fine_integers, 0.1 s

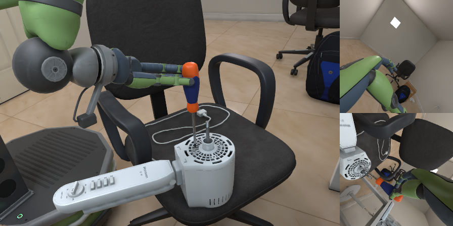R -11 -754 778, 57 -80 -19, 75 60 -29, 21, tips 27 49 144, 23 88 145, 6 83 147. L 532 -87 1015, 38 -88 -27, -92 -36 -12, 118, tips 15 27 141, 23 -110 144, 6 -110 144. Camera -432 -980 987, 72 47 -52, 50 -86 -10
-1107,-75412,77770,5956,17512,-8955,2082,2655,4936,14447,2313,8761,14539,598,8274,14655,53231,-8678,101480,16933,-12676,13906,11810,1511,2746,14094,2315,-11017,14383,612,-11026,14370

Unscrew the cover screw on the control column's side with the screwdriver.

-1070,-74301,77904,10496,16264,-12257,611,2712,8460,13189,2306,6538,14265,601,6758,14274,53224,-8657,101432,16934,-12676,13892,11810,1511,2747,14094,2315,-11017,14383,612,-11026,14370
